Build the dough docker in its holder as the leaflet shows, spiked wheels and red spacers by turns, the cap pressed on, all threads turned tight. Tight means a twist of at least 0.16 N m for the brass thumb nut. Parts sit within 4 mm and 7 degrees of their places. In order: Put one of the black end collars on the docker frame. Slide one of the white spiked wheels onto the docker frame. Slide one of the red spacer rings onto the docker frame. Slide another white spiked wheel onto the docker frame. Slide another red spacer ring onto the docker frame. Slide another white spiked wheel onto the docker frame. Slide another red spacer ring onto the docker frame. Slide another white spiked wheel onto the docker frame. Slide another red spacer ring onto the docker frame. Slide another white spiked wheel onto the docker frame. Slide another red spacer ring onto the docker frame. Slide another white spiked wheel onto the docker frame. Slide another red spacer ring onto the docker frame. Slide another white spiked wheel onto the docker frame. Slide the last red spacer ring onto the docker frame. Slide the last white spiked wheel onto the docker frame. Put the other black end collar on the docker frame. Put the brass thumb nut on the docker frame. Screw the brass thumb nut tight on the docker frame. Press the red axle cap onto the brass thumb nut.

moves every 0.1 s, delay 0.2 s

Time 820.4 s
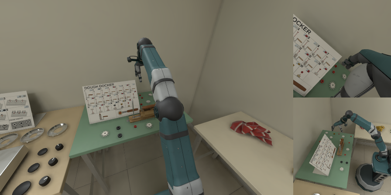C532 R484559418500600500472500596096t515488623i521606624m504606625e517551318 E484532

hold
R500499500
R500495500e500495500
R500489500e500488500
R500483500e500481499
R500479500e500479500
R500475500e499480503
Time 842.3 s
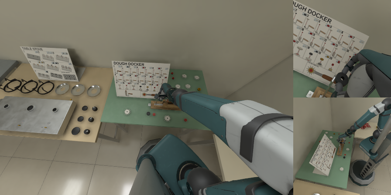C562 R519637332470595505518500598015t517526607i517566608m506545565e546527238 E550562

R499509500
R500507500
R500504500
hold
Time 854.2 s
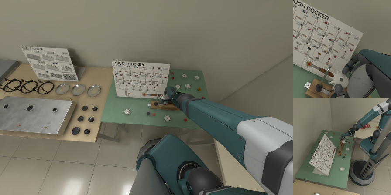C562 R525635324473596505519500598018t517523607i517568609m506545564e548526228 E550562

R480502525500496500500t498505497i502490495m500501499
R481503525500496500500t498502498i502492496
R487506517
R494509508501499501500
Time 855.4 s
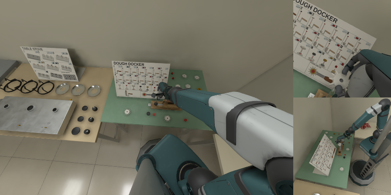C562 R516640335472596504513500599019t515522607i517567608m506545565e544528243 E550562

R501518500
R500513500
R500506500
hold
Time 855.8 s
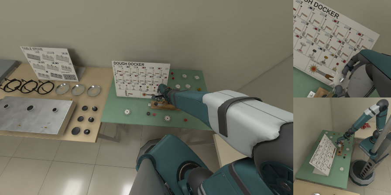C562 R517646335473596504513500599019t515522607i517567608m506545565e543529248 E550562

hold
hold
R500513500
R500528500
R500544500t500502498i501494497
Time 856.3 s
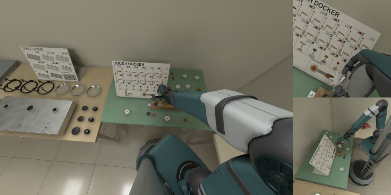C562 R517647335472596504513500599019t515522607i517567608m506545565e543530250 E550562

R500552500
R501555499t500503498
R501551500t500504498i501493497m500500499
R501538500
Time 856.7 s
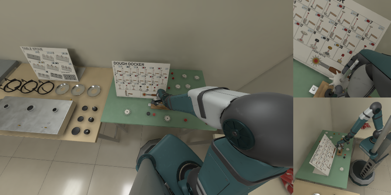C562 R516662335473596504513500599019t516522607i517567608m506545565e540536262 E550562

R501523500i501494497
R501510499t500501499i501498499
R501504499t500498500i500501500m500500501
Rt499496500i499503500
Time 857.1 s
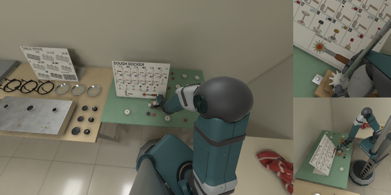C562 R517679335473596504513500599018t516522608i517567608m506545564e537545276 E550562

Rt498494501i499505500
Rt499498500
Ri499505500m500500501
Rt501501499m500499505
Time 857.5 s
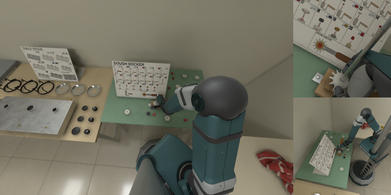C562 R517680335473596504513500599025t515518608i517571608m506545565e537546277 E550562

Rt501501499m500500506
Rt501501499i500500499m500500506
Rm500500505
hold
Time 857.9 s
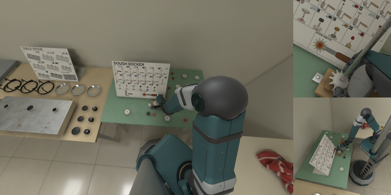C562 R517680335473596504513500599026t516519607i516575608m506544570e537546277 E550562

hold
R500488500
R501475500
R503463499500501500500
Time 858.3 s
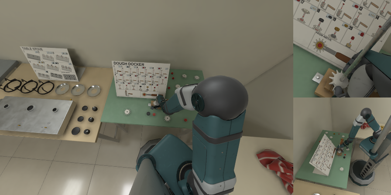C562 R517679335473596504513500599025t516519606i516574607m506544574e537545276 E550562

R507458499
R518457499500504500500
R529461501500507500500
R538475515500511501500
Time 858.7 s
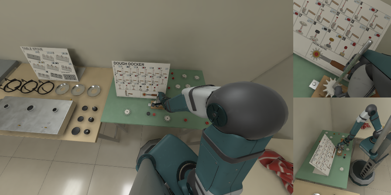C562 R519664335473596505515499599025t516519606i516574607m506544574e541535261 E550562

R542491533500512501500t501504500i501496500
R539509546500511501500t500502500i500498500
R535521550500510501500t500503500i500497500
R532531548501509501500t500500499
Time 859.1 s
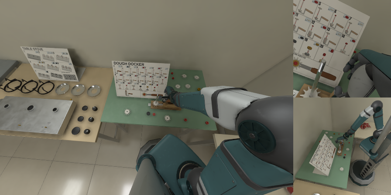C562 R531655341472596508528500596024t516520606i517573607m506544574e546534259 E550562

R530538545501508501500t500502500
R527542542501507501500t500501500i500497500
R525542538502506501500t500500501i500500501
R520534528502505501500t500502500i500498500m500500499
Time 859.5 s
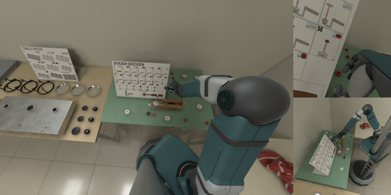C562 R545669363472595512541501591019t516523606i517570607m506544574e551549281 E550562

R514524519501504501500t501500500i500501500m500500501
R507513509m500500501
R504505503
R502501500
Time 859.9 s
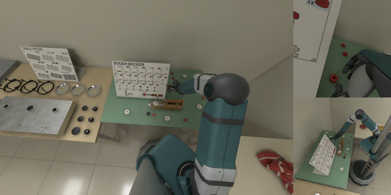C562 R552681373471595514546501589018t517524606i517570608m506544574e554559290 E550562

R501500500501500500500
hold
hold
R497505505500499500500
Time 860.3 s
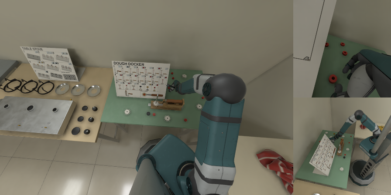C562 R552682374471594515546500589019t517523606i517570608m506544575e554559290 E550562

R493511510
R492515511500498500500
R494515508
R497514504
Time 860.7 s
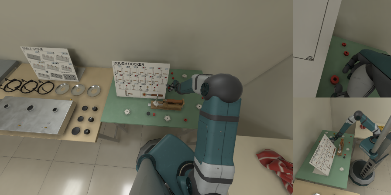C562 R551684376471594515546500589019t517523606i517570608m506544575e553562292 E550562

R499512502
hold
R500502500
Rt500505500i500495500
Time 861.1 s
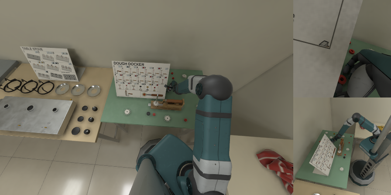C562 R549690378471595515544500590019t517523606i517570607m506544575e553567296 E550562

hold
Ri501495500
Ri501495500
Rt500502500i501495500
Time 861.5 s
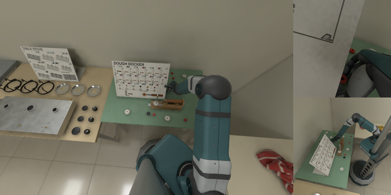C562 R549690378471595515545500590013t518527606i517566608m506544575e553567296 E550562

Rt500502500i500495500
Rt500499500i500499500
Rt500501499i500498499m500500499
Rt500504499i501497498m500500497
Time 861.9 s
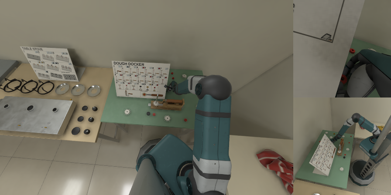C562 R549690378471595515545500590010t518528606i518562608m506544575e553567296 E550562

Rt500505498i501496497
Rm500500497
Rt500505498i501493497m500500497
Rt500503499i501493498m500500497
Rt499501500i500495499m500500497
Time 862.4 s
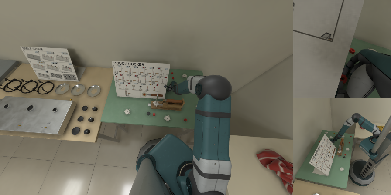C562 R549690378471595515545500590008t518530606i518563607m506544571e553567296 E550562

Ri500496499m500500497
R500499500t499502499i500495498m500500497
R500490498t500501499
R500480494i501495498
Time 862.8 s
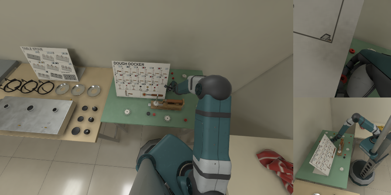C562 R549690378471595515544500590008t518530607i518563608m506544567e553567296 E550562

R499474478i501496498
R498474461t499501499m500500501
R495471452500499500500
R491467452t499502499i500495498
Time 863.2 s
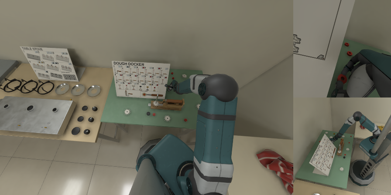C562 R549682372471594515545500590008t518530607i518562608m506544566e552557289 E550562

R485460458499497500500i501494498m500501499
R480455464499496500500t500503498i501494497m500501498
R477452468499495500500t500504498i501493497m500500497
R474453469499494500500m500500498
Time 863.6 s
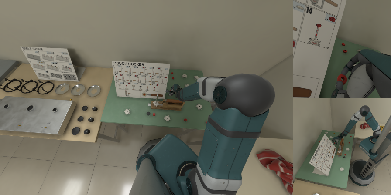C562 R545668354471595514542499591009t518530607i518562608m506545566e550541272 E550562

R471456468499493500500
R468459466499492500500m500501499
R466464464500491500500
R466469464500491500500
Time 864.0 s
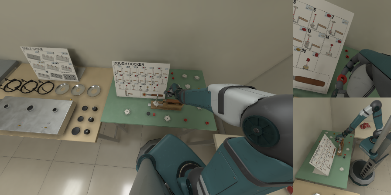C562 R537651342470595512536499593009t518530607i518562608m506545564e548532255 E550562

R472478470499492501500
R479486479499494501500
R488493489
hold
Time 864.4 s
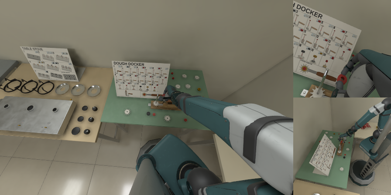C562 R525639329469595509525499597009t518530607i518562608m506545563e547526235 E550562

Rt499501499i501495498
Ri501496498m500499502
R499500500m500499503
R499500500
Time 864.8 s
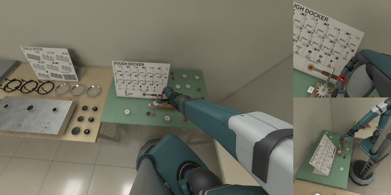C562 R522637326468594508522500598009t518530607i518562609m506545563e547526231 E550562

R499500500
R499500500
hold
hold
hold
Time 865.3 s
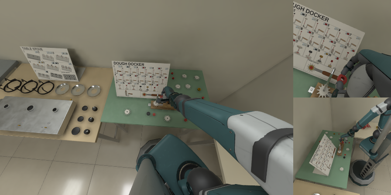C562 R521637326468594507522500598009t517530607i518562608m506544566e547526232 E550562

R495500509500499500500
R490500519500498500500
R488502523499498500500
R489504520500498500500
R493506512
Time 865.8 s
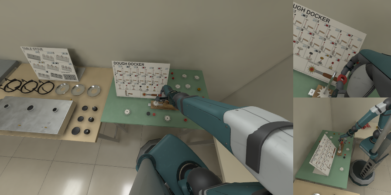C562 R520637329468594507521500598009t517530607i518562608m506544566e546526235 E550562

R497508505
R500509501500500500500
R500508500
hold
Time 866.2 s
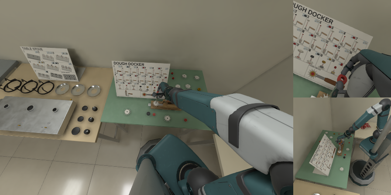C562 R516640335468595506519500598009t517530607i518562608m506544566e544528243 E550562

hold
R501500499
hold
R500501500
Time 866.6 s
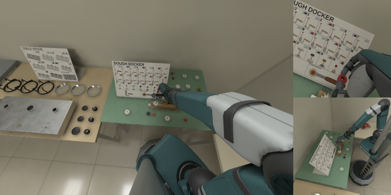C562 R516641335468595506519500598009t517530607i518562608m506544566e544528244 E550562

R500508500
R500516500
R500517500
R500513500
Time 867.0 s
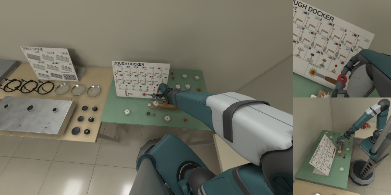C562 R517644335468595506519500598009t517530607i518562608m506544566e544529247 E550562

hold
R501502499
hold
R500500500
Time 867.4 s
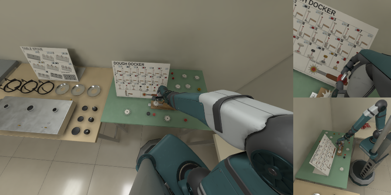C562 R516648335468595506519500598009t517530607i518562608m506544566e543530249 E550562

R500502500
R500512500
R500525500
R500539501
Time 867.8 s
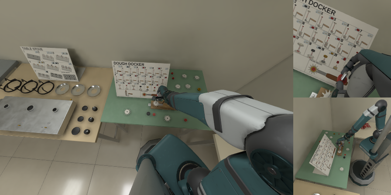C562 R517649335468595506519500598009t517530607i518562608m506544566e543531251 E550562

R500549500
R500551500
R500547500t500501499m500500501
R501535500
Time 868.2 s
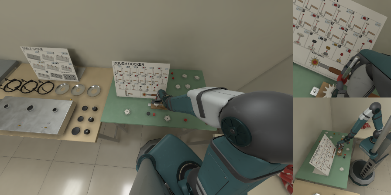C562 R516666335468595506519500598009t517530607i518562608m506544566e539539268 E550562

R501522499m501500500
R501510499t500501500i500499500m500500499
Rt500499500i500501500
Rt500496501i500503500
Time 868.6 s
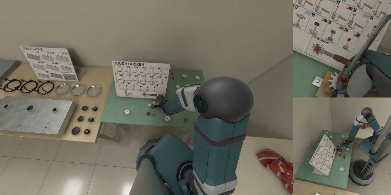C562 R516678335468595506519500598009t517530607i518562608m506544566e537545276 E550562

Rt499494500i499505499
Rt499494501i499506499m500499504
Rt499496500i499504500m500500506
Rt500498499i500501500m500500506
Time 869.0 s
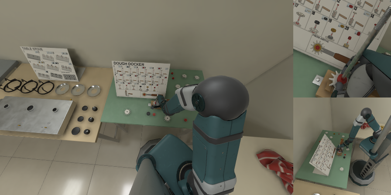C562 R517679335468595506519500598015t517525607i517566608m506544566e537546277 E550562

Rm500500504
Rt500501500m500500503
Rt500503500
Rm500500501
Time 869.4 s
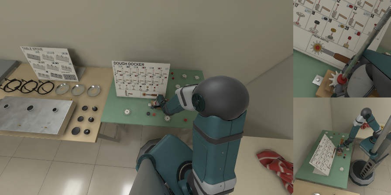C562 R517679335468595506519500598019t517522606i517569608m506544573e537546277 E550562

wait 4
R501500500
hold
hold
hold
R501488500
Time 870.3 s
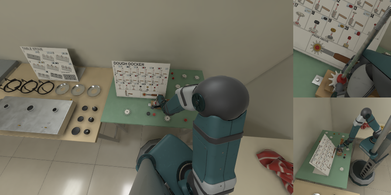C562 R517679335468595506519500598016t517525606i517569608m506544574e537546277 E550562

R503476499500501500500
R512466497500503500500
R524464496500506500500
R539466502500509500500
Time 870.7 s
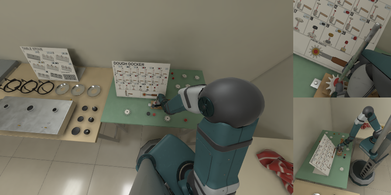C562 R519671334468595507521500598016t517525606i517569608m506544574e539540270 E550562

R550472509499512500500t499494500i499506500
R554478520499513499500t498486506i498514505
R554482528500513499500
R555489533500512499500i499507504
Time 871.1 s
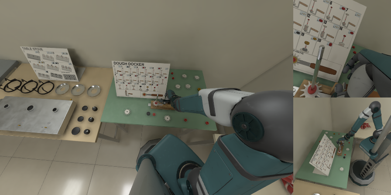C562 R534659337469595511534500594021t516522607i517572608m506544574e545534261 E550562

R557496534500512499500
R557505534500511499500
R557512533500510499500
R555519532500509499500
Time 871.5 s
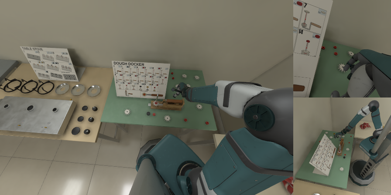C562 R558656352472595516551500586037t515511612i515582613m506544574e554537265 E550562

R554524531500508499500
R552529530500507499500
R550533528500507499500
R548536526500506499500
